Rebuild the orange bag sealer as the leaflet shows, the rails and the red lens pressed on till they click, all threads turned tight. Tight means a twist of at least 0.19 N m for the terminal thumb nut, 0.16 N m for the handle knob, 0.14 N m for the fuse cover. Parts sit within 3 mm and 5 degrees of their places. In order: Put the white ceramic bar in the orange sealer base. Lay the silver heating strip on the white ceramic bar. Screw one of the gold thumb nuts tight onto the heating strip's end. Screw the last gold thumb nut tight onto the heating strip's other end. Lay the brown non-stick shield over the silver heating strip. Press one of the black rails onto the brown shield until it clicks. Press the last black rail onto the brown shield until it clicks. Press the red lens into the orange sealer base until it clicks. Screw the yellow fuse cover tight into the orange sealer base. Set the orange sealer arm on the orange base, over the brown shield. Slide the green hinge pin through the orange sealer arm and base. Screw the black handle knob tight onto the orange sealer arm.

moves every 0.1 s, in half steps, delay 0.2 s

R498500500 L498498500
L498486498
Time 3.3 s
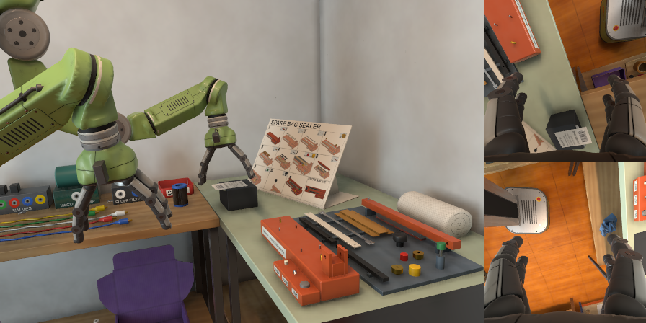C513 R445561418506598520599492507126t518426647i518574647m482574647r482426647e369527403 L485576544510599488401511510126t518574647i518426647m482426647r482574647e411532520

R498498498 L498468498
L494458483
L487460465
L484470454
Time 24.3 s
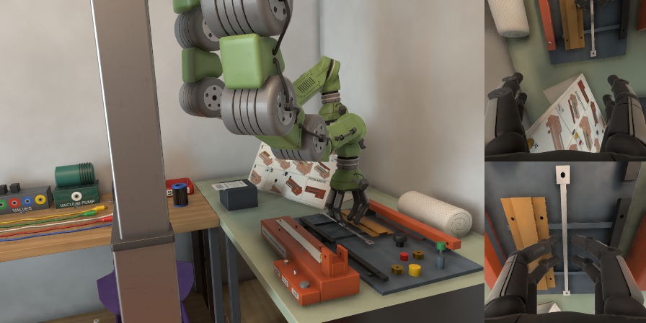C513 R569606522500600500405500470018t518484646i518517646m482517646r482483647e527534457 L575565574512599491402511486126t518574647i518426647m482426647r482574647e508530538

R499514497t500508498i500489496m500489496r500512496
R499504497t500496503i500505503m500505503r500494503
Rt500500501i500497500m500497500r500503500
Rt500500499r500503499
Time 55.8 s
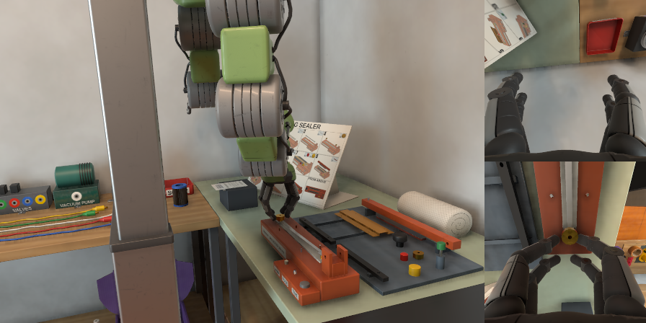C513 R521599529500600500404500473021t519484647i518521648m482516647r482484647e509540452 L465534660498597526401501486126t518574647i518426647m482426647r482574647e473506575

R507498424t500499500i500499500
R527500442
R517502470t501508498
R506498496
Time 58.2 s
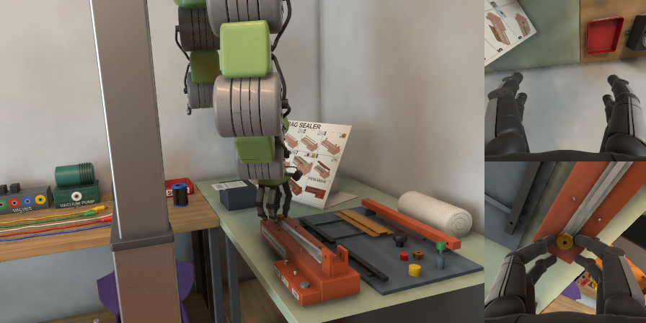C513 R518599523500600500440500420029t519477647i518523647m482523647r482477647e507540446 L465535661498597526401501486126t518574647i518426647m482426647r482574647e473506575

R499500497
R499498497500498500500
hold
hold
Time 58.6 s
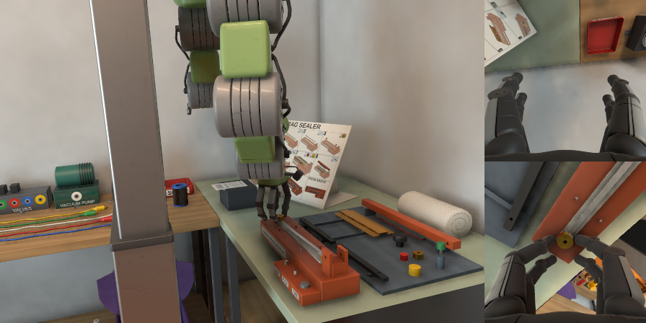C513 R518599523500600500444500417029t519477647i518523647m482523647r482477647e507540446 L465535661498597526401501486126t518574647i518426647m482426647r482574647e473506575

R499500497
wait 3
R501498498500508500500t500506500i500495500m500495500r500505500
R501498498500514500500
R502498501500520500500t500505500i500494500m500495500r500505500
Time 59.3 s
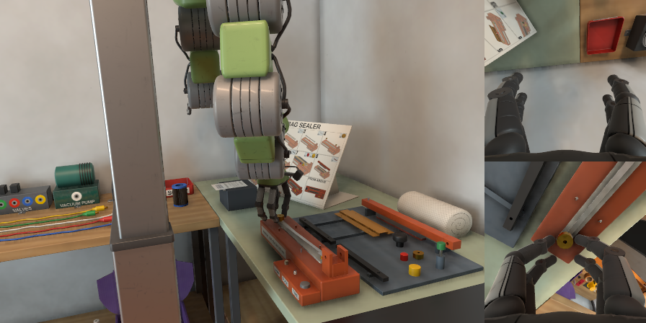C513 R518599523500600500444500417029t519477647i518523647m482523647r482477647e507540446 L465535661498597526401501486126t518574647i518426647m482426647r482574647e473506575

R502498501500528500500t500503499i500496499m500496499r500504499
R503498499500532500500t500506497i500491496m500492497r500508497
R503498499501532498500t500507497i500490496m500492497r500508497
R503498499501532498500t500509497i500490497m500493498r500508498
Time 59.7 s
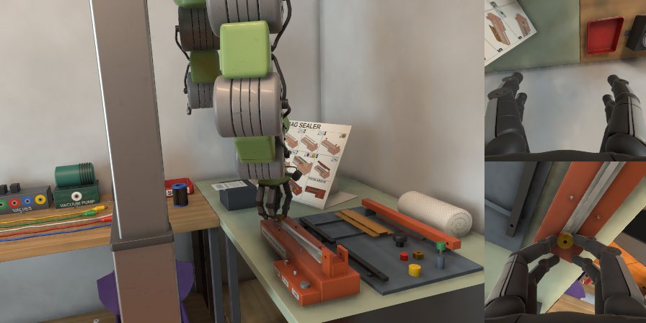C513 R519599523500600500432500427021t518482647i518519647m482517647r482483647e507540447 L465535661498597526401501486126t518574647i518426647m482426647r482574647e473506575

R502496501500532500500r500504499
R502496501500532500500
R502496501502532501500
R501496503502532501500
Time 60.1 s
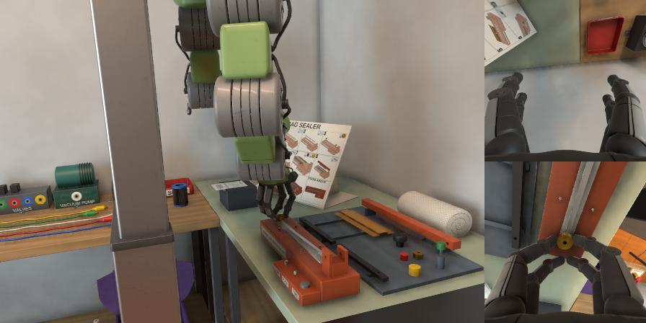C513 R519599523500600500416500445020t518482647i518517647m482509644r482492644e507541447 L465535661498597526401501486126t518574647i518426647m482426647r482574647e473506575

R501496504500528500500t500506498i500492497m500502500r500498500
R499494504500522500500t500505498i500494498m500503501r500497501
R500496506500516500500m500504501r500496501
R505498523t500507497i500492497m500501500r500499500
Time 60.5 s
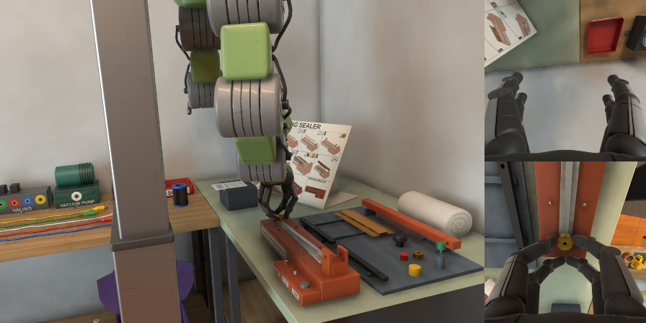C513 R520599524500600500406500466019t518483647i518518647m482508644r482492644e508542448 L465535661498597526401501486126t518574647i518426647m482426647r482574647e473506575

R506498538t500508497i499490496m500498499r500502499
R489498526t500506498i499488496m500497499r500503499
R472500495t500496502i500499501m500505503r500495503
R482500454i500505503
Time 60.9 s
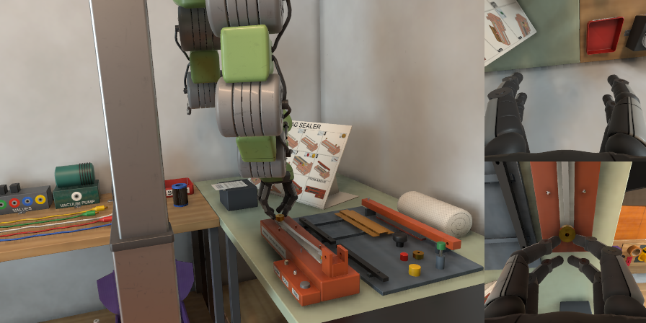C513 R521599529500600500404500473013t518488645i518516646m482511644r482489644e509540453 L465535661498597526401501486126t518574647i518426647m482426647r482574647e473506575

R506498428i500506502m500506502r500494502
R529504442
R540506470t505503499
R528504487 L502492488
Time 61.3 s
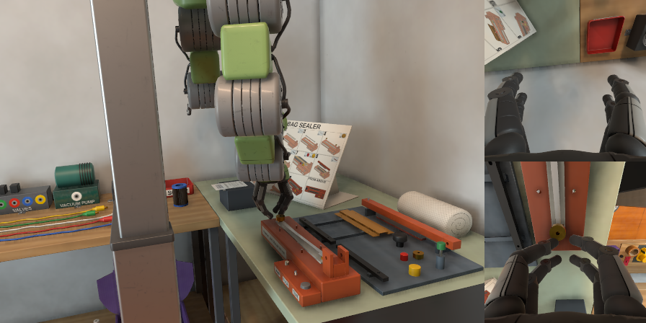C513 R518598525500600502404500471018t514481648i518515647m482515646r482485646e507542446 L465535662498597525401501486126t518574647i518426647m482426647r482574647e472506575

Rt503504498
R504500501t500501500i500494499
hold
Ri500492498
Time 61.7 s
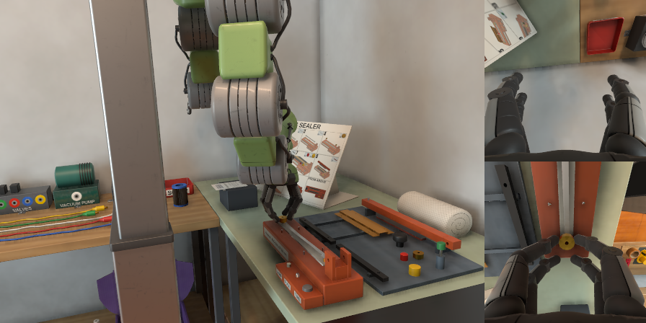C513 R523599520499600500404499473021t519484646i518521648m482516646r482484646e508542445 L466534660498597526401501486126t518574647i518426647m482426647r482574647e473506574

Ri500491498
hold
Ri500490497
R501500496i500490497
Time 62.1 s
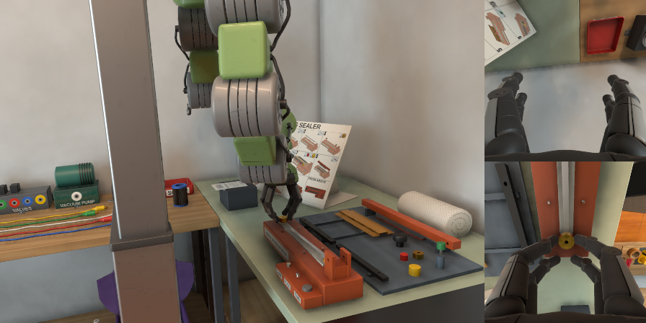C513 R523599521500600500404500473021t519484647i518520648m482516646r482484646e508542445 L465535661498597526401501486126t518574647i518426647m482426647r482574647e473506575

Rt500501499i500489496
hold
Ri500489496
R501498498t500503499
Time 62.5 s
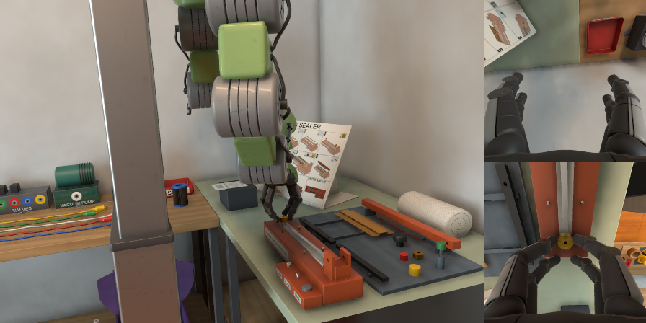C513 R523599521500600500404500473020t518483647i518519647m482516646r482484646e508542445 L465535661498597526401501486126t518574647i518426647m482426647r482574647e473506575

R501498498500502500500t500498499i500494497m500505500r500495500
R501498498500506500500t500496499i500496497
R503498499500510500500i500497497
R503498499500514500500i500498498
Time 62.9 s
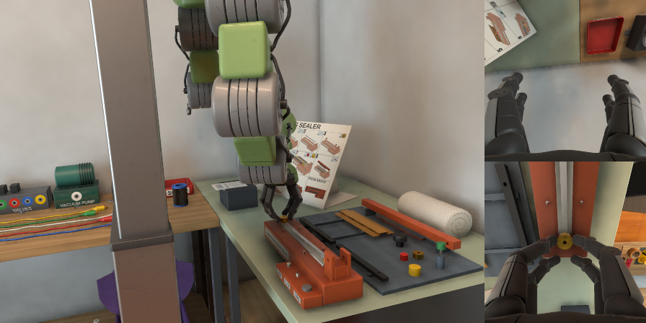C513 R523599521500600500404500473020t519481647i518518647m482517646r482483646e508542445 L465535661498597526401501486126t518574647i518426647m482426647r482574647e473506575

R502500501500514500500m500501500
R502500501500514500500i500499499
R501500498500514500500t500500501
R501498498500514500500i500501500
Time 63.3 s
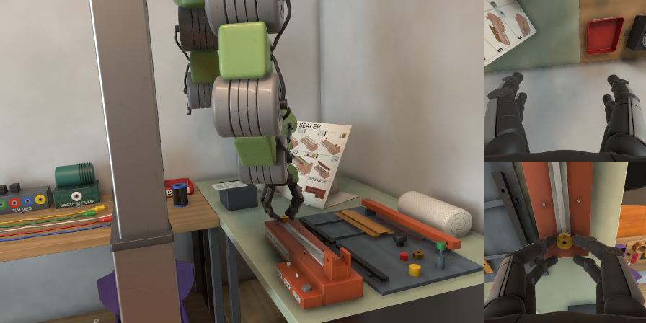C513 R523599521500600500402500483024t519478646i518518645m482521646r482479646e508542446 L465535661498597526401501486126t518574647i518426647m482426647r482574647e473506575

R501498498500514500500
R500500500500514500500i500502501
R500500500500514500500i500502502
R501500498500512500500i500503501
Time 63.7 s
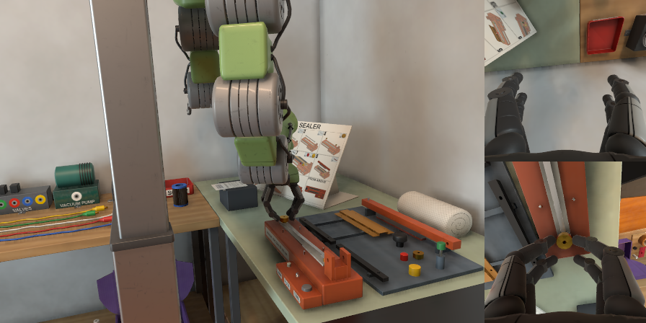C513 R524599521500600500400500494025t519478647i518518645m482521646r482479646e508543446 L465535661498597526401501486126t518574647i518426647m482426647r482574647e473506575

R501500498501514498500i500502501
R501498498501514498500
R501498498500514500500
R501500498500512500500
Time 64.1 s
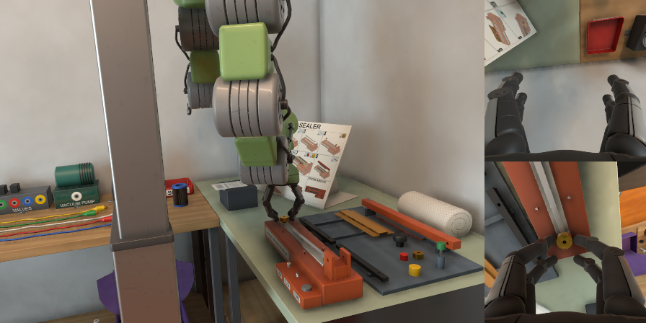C513 R524599522500600500400500504027t519478647i518521646m482521646r482479646e509543446 L465535661498597526401501486126t518574647i518426647m482426647r482574647e473506575

R499500497500510500500
hold
hold
Rt500505500i500496500m500496500r500503500
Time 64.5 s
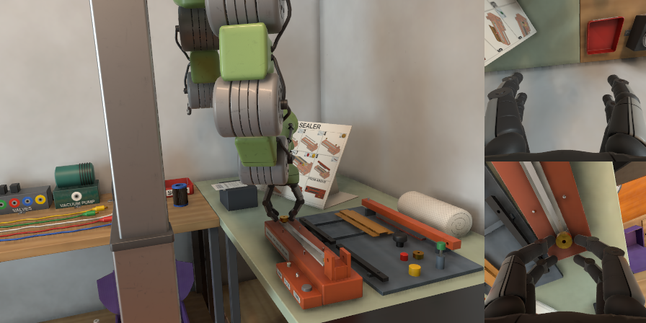C513 R524599522500600500401500514028t519478647i518522647m482521646r482479646e509543446 L465535661498597526401501486126t518574647i518426647m482426647r482574647e473506575

Rt500510500i500490500m500491500r500509500
Rt500506498i500492498m500493498r500507498
Rt500517492i500478489m500478490r500522490
Rt500529483i500462475m500465477r500535477
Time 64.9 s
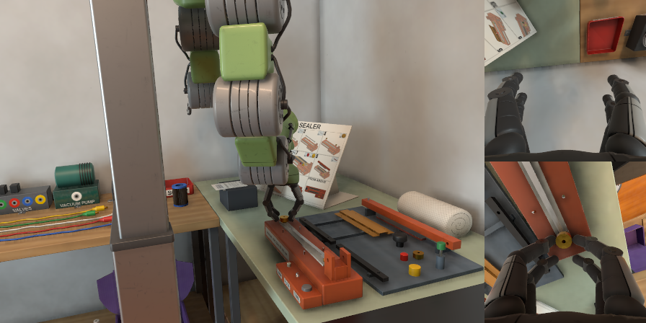C513 R525599522500600500401500514022t519480648i518518647m482518647r482482647e509543447 L465535661498597526401501486126t518574647i518426647m482426647r482574647e473506575

Rt500535478i500456467m500464472r500536472
R496498499502496501500t500534479i500457469m500469477r500531477
R494496498502482501500t500536479i500454468m500467477r500533477
R492496499500468500500
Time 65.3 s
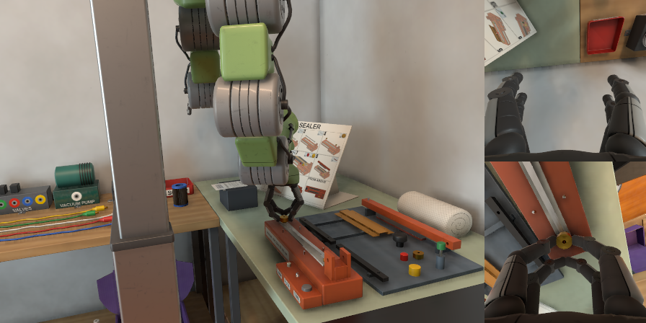C513 R525599522500600499401500514017t518482646i518515645m482505640r482495640e509543446 L465535661498597526401501486126t518574647i518426647m482426647r482574647e473506575

R492496499500462500500
R490496499500462500500
R491496497500462500500
R492496497500462500500
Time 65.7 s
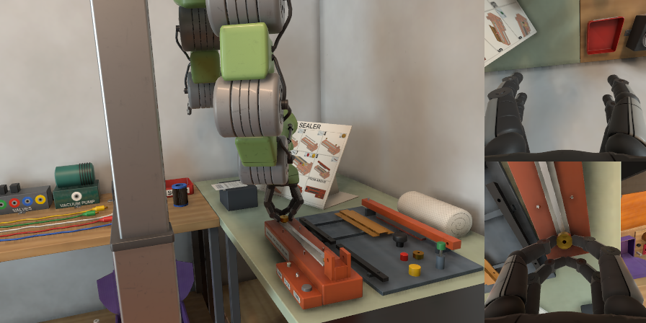C513 R524599522500600500400500493016t519483646i518515645m482505641r482495641e508543446 L465535661498597526401501486126t518574647i518426647m482426647r482574647e473506575

R491496497500462500500
R491496497500462500500
R491496497500460500500
R491496497500460500500
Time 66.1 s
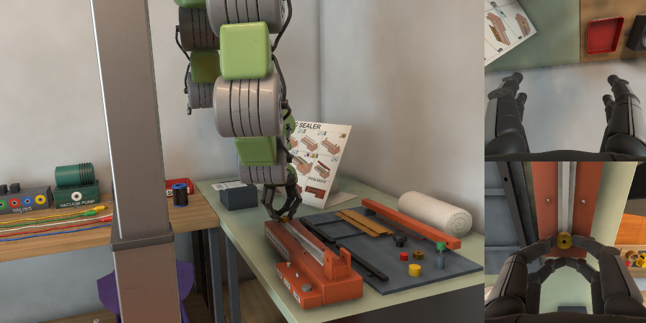C513 R522599521500600500406500466016t519483646i518515645m482505641r482495641e508542446 L465535661498597526401501486126t518574647i518426647m482426647r482574647e473506575

R491496495502462501500
R493496495502462501500
R493496495500462500500
R491496495500462500500
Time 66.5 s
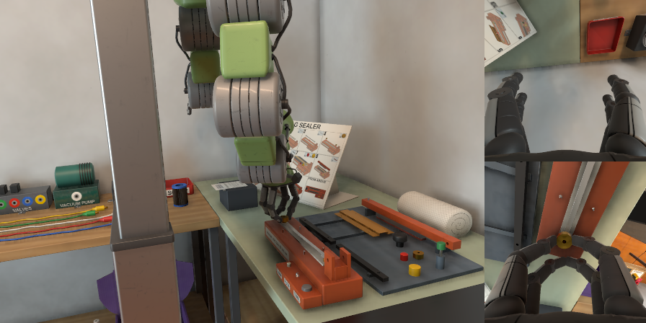C513 R521599521500600500420500440016t519483646i518515645m482505641r482495641e508542445 L465535661498597526401501486126t518574647i518426647m482426647r482574647e473506575

R493498495500460500500
R493498495500460500500
R494496494500462500500
R494496494500462500500
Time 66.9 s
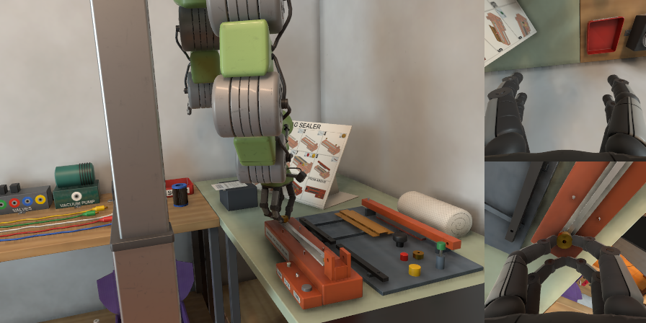C513 R521599520500600500440500420016t519483646i518515645m482505641r482495641e507541444 L465535661498597526401501486126t518574647i518426647m482426647r482574647e473506575

R494498494500462500500
R494496494500466500500
R495496496500480500500
hold
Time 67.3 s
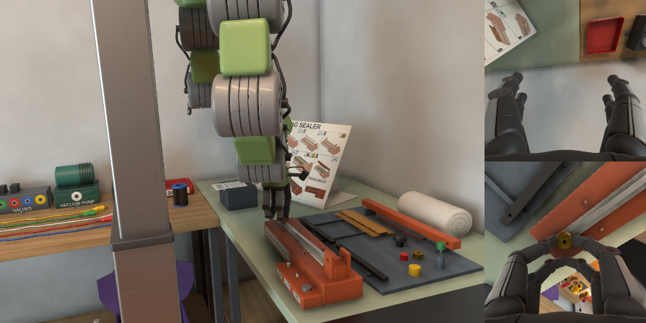C513 R520599519500600500462500407016t519484646i518516645m482505641r482495641e507541443 L465535661498597526401501486126t518574647i518426647m482426647r482574647e473506575

hold
Rt500524488i500466481m500477485r500523485
Rt500506498i500491497m500494497r500506497
Rt500499500i500501500m500500501r500500501
Rt500499500m500501500r500499500
Rt500499500i500501500m500501500r500499500
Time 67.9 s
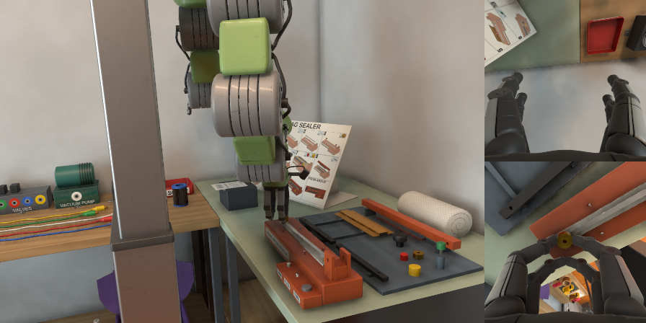C513 R520599518500600499474499403019t519482646i518517646m482506642r482494642e507541442 L465535661498597526401501486126t518574647i518426647m482426647r482574647e473506575

Rt500498499i500501499m500501499r500499499
Rt499495500i500504500m500509501r500491501
Rt499495500i500505500m500512503r500488503
Rt500498501i500504501m500512504r500488504
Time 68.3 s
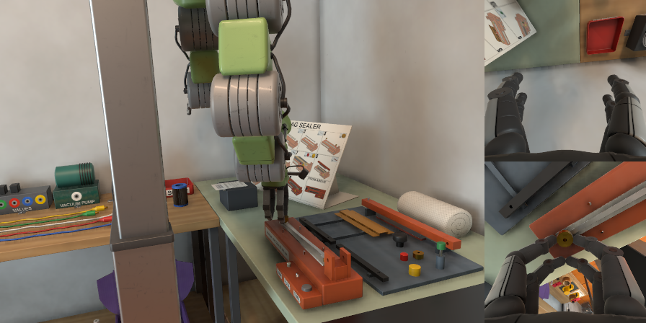C513 R519599519500600500474500403024t519480646i518519646m482508642r482492642e507540443 L465535661498597526401501486126t518574647i518426647m482426647r482574647e473506575

Rt500500501m500508503r500492503
R499494497m500505501r500495501
R499476497r500497501
R501464492500504500500
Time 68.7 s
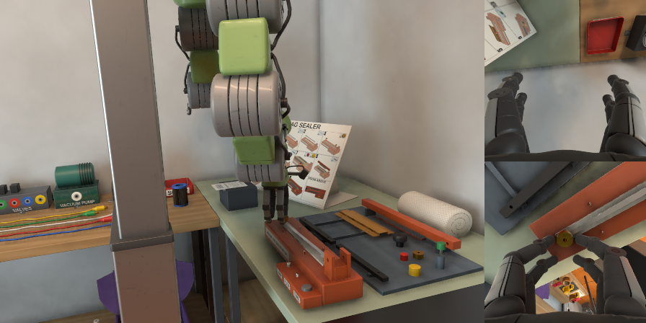C513 R519599519500600500474499403031t519477647i518524647m482521646r482479646e507540443 L465535661498597526401501486126t518574647i518426647m482426647r482574647e473506575

R507468475500512500500
R514480454500522500500
R519490439500530500500m500501501
R522496431500536500500
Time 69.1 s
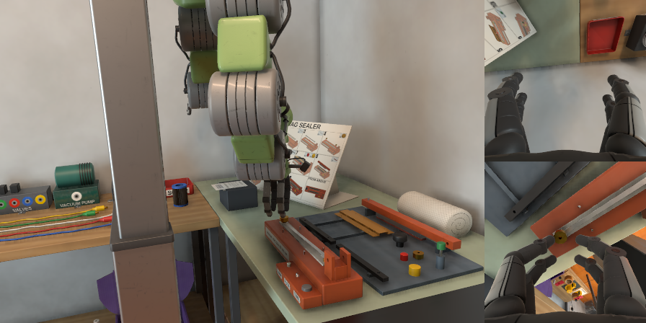C513 R521593515500600500468500405031t519477647i518524647m482523646r482477647e507539441 L465535661498597526401501486126t518574647i518426647m482426647r482574647e473506575

R523498429500536500500
R523500429498536499500
R523502429498536499500
R523500429498536499500
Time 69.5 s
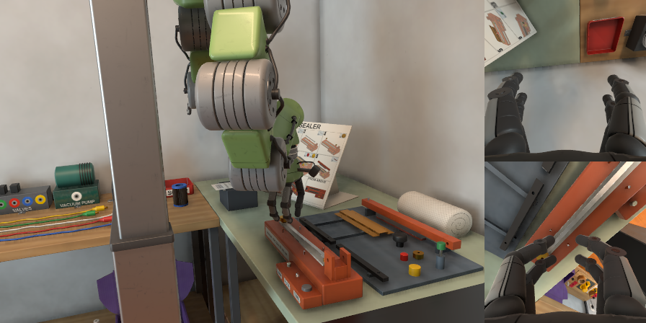C513 R526592500500600501444500417031t519477647i518524647m482524647r482477647e505541428 L465535661498597526401501486126t518574647i518426647m482426647r482574647e473506575

R523500428498538499500
R523500428498538499500 L499498497
R523500428500536500500
R524500430500536500500
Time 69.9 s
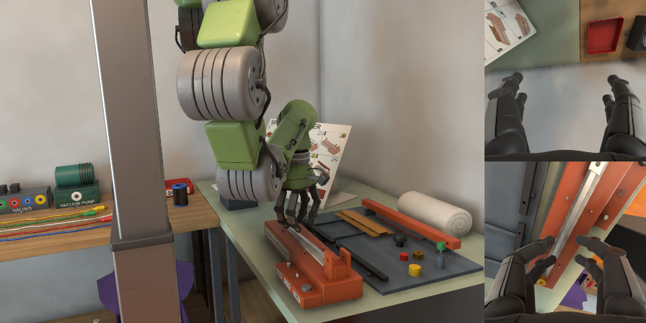C513 R531592485500600500423500436031t519477647i518524647m482524647r482477647e501541416 L465535661498597526401501486126t518574647i518426647m482426647r482574647e473506575

R523500429498536499500
R522502431498534499500e465488473
R518504443498530499500e469490481
R513508456498522499500e476496490
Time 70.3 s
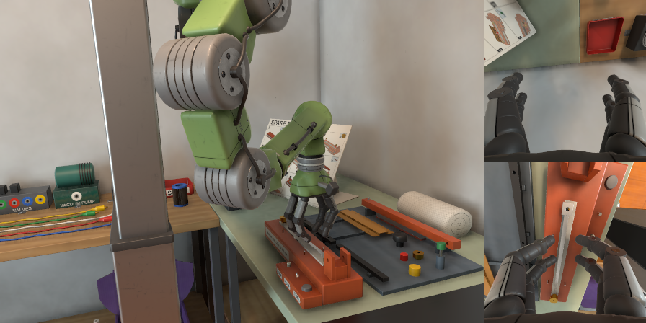C513 R536592470499600501408500460031t519477647i518524647m482524647r482477647e494540407 L465535661498597526401501486126t518574647i518426647m482426647r482574647e473506575

R509514474498512499500e487502495
R504518489498506499500e494502498
R502514494
R501508496
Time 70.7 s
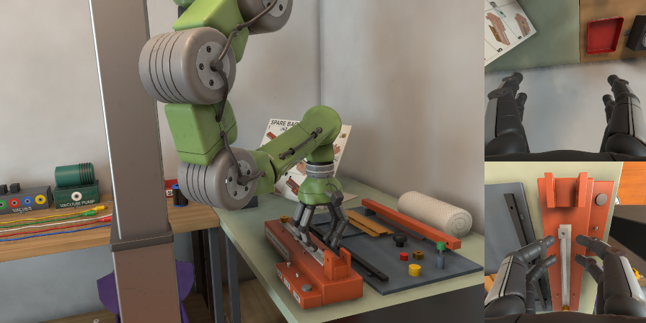C513 R539594462499600500404499474031t519477647i518524647m482524647r482477647e488539404 L465535661498597526401501486126t518574647i518426647m482426647r482574647e473506575

hold
hold
hold
hold
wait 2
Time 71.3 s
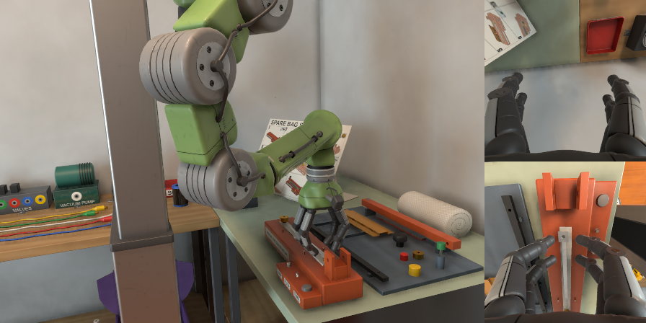C513 R539596461500600500403500474031t519477647i518524647m482524647r482477647e488539404 L465535661498597526401501486126t518574647i518426647m482426647r482574647e473506575

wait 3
R501502498
hold
hold
R499506497
R499512497
R497514497
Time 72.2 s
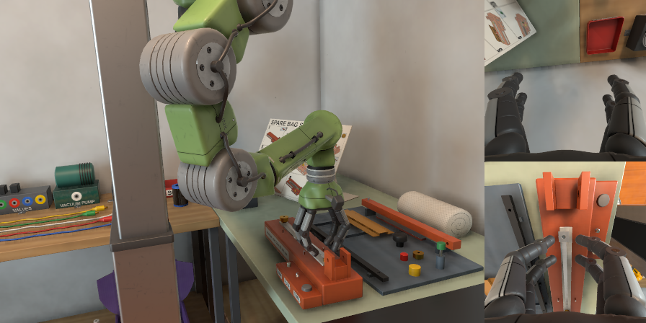C513 R539596462500600500403500474031t519477647i518524647m482524647r482477647e488539404 L465535661498597526401501486126t518574647i518426647m482426647r482574647e473506575

R497510497
R497504497
R495502496
R493500495
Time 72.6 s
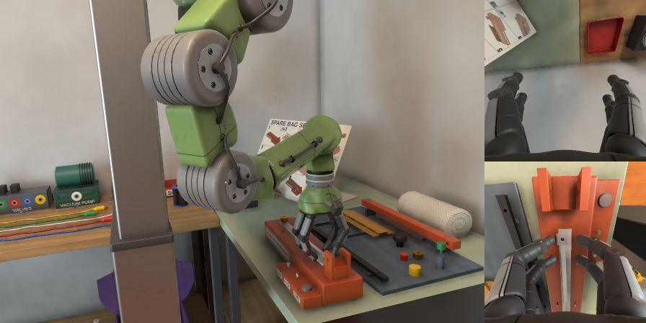C513 R539599461500600500403500474031t519477647i518524647m482524647r482477647e488540404 L465535661498597526401501486126t518574647i518426647m482426647r482574647e473506575

R492500497
R494500498
R495500496
hold
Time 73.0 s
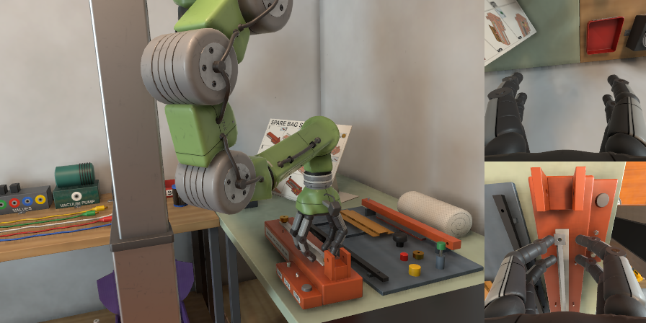C513 R537599461500600500403500474032t519476647i518524647m482524647r482477647e488540403 L465535661498597526401501486126t518574647i518426647m482426647r482574647e473506575

Rt500501499
hold
Rt500502499
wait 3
Rt500503500
R497500497
R495500496
hold
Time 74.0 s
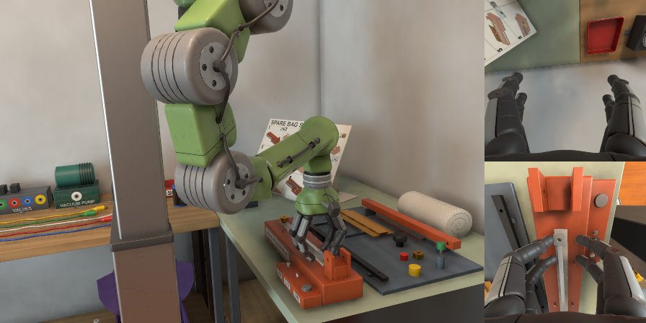C513 R537599461500600500403500474032t519476647i518524647m482524647r482477647e487540402 L465535661498597526401501486126t518574647i518426647m482426647r482574647e473506575

R498500499t500499500
R498500499
hold
hold
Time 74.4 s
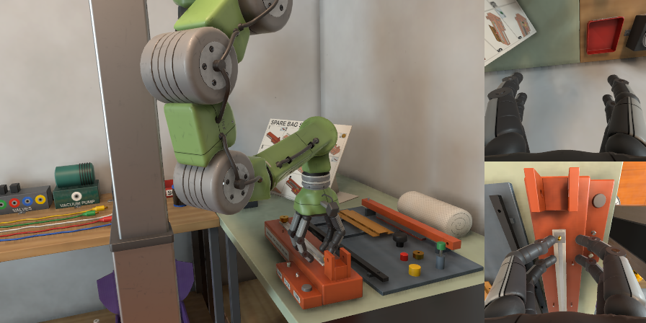C513 R536599461500600500403500474030t519478647i518524647m482524647r482477647e487540402 L465535661498597526401501486126t518574647i518426647m482426647r482574647e473506575

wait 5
R507484498t500505500i500495500m500494500r500505500
R513472507
R504474531t500505500i500495500m500494500r500505500
R492480559t500501499i500498499m500497499r500502499
